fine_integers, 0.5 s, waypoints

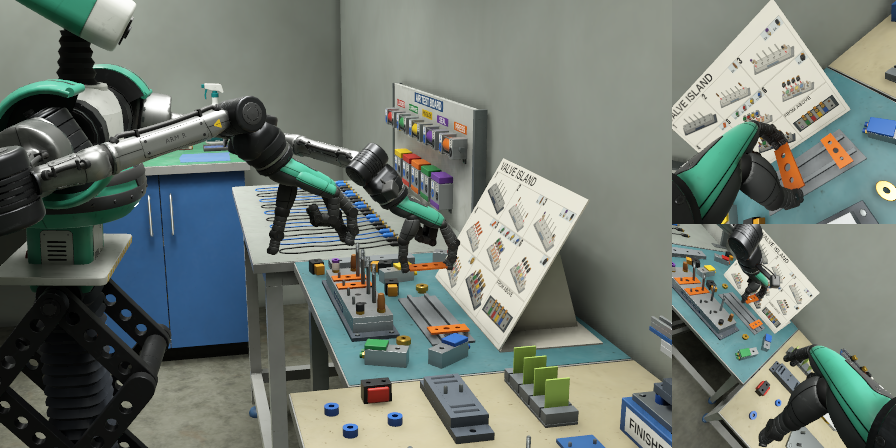R 407 -304 252, 1 -1 -100, 94 35 1, 96, tips 15 -12 123, 23 106 124, 6 106 125, -10 40 66, -21 39 60. L 634 -19 120, 3 2 -100, -100 -9 -3, 67, tips 15 -6 124, 24 -88 125, 7 -88 125, -10 -40 58, -21 -40 52. Base. Camera 361 -1492 582, 7 97 -25, 100 -8 -2
40702,-30409,25235,17832,25712,19,9600,1505,-1229,12299,2322,10554,12429,609,10630,12534,-992,3999,6630,-2106,3901,5995,63374,-1915,12024,-22976,20971,-92,6688,1513,-592,12447,2378,-8796,12544,654,-8765,12523,-954,-4047,5783,-2144,-4046,5245,0,0,0

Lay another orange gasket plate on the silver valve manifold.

40680,-30365,25265,17827,25700,13,9600,1492,-1200,12307,2262,10562,12425,543,10631,12533,-996,4028,6624,-2142,3918,6019,54107,4114,14656,-22656,20690,714,5203,1513,-2592,12347,2326,-7839,12542,632,-7728,12410,-1054,-4137,5694,-2170,-4222,5086,-11,0,-1
